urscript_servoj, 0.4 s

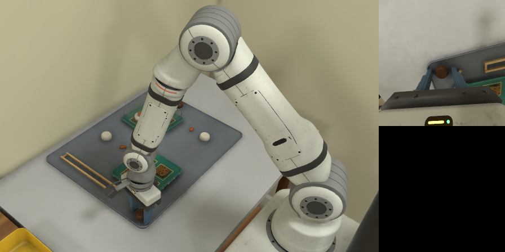R joints -21 38 127 -1 16 120, 442 148 821, 0 0 -100, 99 -14 0, 48. Torso joints 526. Base. Camera -72 684 1774, 44 -62 -65, -78 -63 7
servoj([-0.3708, 0.6549, 2.2110, -0.0113, 0.2792, 2.0956])
rq_move(143)
set_torso([0.526])
set_base([0.000, 0.000, 0.0000])

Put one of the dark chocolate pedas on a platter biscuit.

rq_move(185)
